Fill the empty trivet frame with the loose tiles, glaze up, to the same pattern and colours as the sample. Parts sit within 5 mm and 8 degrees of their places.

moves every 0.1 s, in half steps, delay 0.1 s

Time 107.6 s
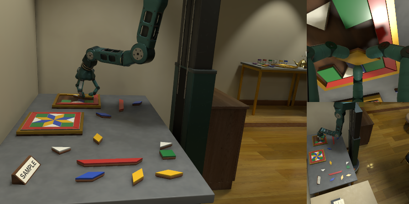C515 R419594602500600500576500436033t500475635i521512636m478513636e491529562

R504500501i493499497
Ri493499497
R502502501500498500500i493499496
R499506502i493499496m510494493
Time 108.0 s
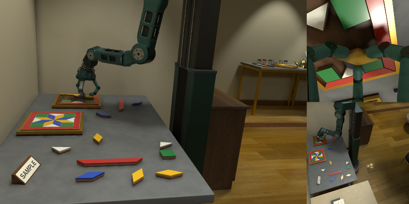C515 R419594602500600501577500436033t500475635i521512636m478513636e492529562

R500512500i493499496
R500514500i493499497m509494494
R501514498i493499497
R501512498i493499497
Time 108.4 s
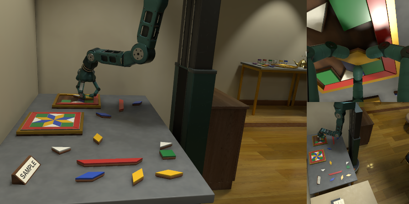C515 R419597602500600500577500436033t500475635i521512636m478513636e492529562

Ri493499497m510494493
Ri493499497
Ri493499497
Ri493499497
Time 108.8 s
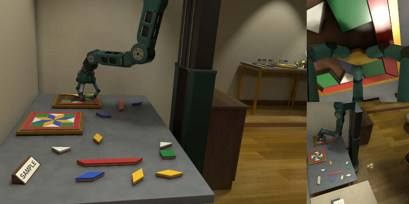C515 R420598602500600500577500436033t500475636i521512636m478513636e492529562

Rt500503499i495499498m507495496
Rt500501500i498500500m503498499
Rt500499500i501500500m499500500
Rt500498500i501501500m499501500
Rt500497500i502501500m498501500
Rt500496500i504503500m497502500
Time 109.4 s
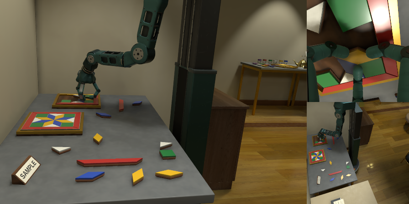C515 R420598602500600500577500436035t500474636i522512636m477513636e492529562

hold
Ri503502500
hold
Rt500499501
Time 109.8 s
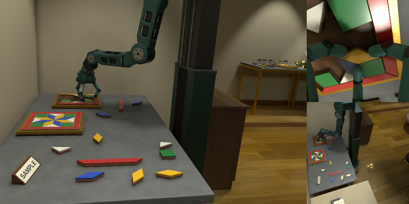C515 R420598602500600500577500436043t500470636i526515636m474515636e492529562

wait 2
R500486500t500502500i499499500m501499500
R499472497t500504498i496498498m504498498
R500476485498496499500t500502500i499500500m501500500
R499486470498492499500t500503499i497498499m503498499
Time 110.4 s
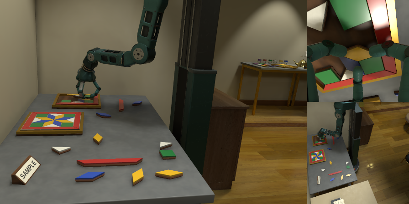C515 R419594602500600500577500437039t500472636i524514635m476514635e492529561

R490492445500486500500t500500501i500500501m500500501
R481496421500478500500t500501500i498499500m502499500
R473498399500470500500t500499501i501500501m499501501
R468498387500466500500
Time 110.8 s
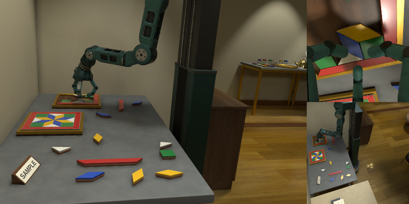C515 R417593588500600500585500448036t500473636i523513636m477513636e494529558

R473500383498464499500
R481502379498464499500
R492500378497464501500
R500500379497464501500
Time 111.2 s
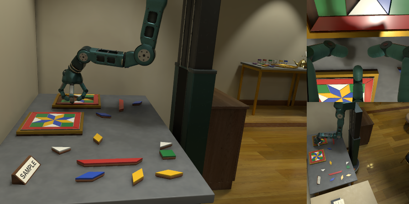C515 R411593561500600501596500473038t500473637i524514636m476514636e494529556

R508500379498466499500
R517500378498466499500
R527500380498464499500
R534500383498464499500
